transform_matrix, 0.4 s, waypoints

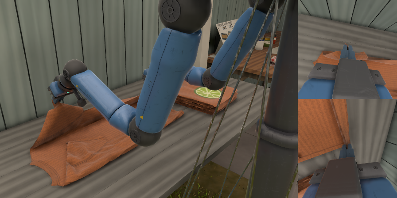R 638 -250 58, 36 1 -93, 93 0 36, 5. L 644 255 186, 72 0 -70, 0 -100 0, 4. Base. Camera -299 724 652, 62 -66 -42, -72 -69 0
right matrix: -0.003 0.932 0.362 0.638 1.000 0.001 0.006 -0.250 0.005 0.362 -0.932 0.058; gripper: 0.005
left matrix: 0.697 -0.003 0.717 0.644 -0.003 -1.000 -0.001 0.255 0.717 -0.002 -0.697 0.186; gripper: 0.004
base: 0.000 0.000 0.000

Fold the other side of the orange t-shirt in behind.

right matrix: -0.004 0.894 0.447 0.626 1.000 0.002 0.005 -0.250 0.003 0.447 -0.894 0.054; gripper: 0.000
left matrix: 0.667 -0.003 0.745 0.599 -0.002 -1.000 -0.002 0.256 0.745 0.000 -0.667 0.165; gripper: 0.005
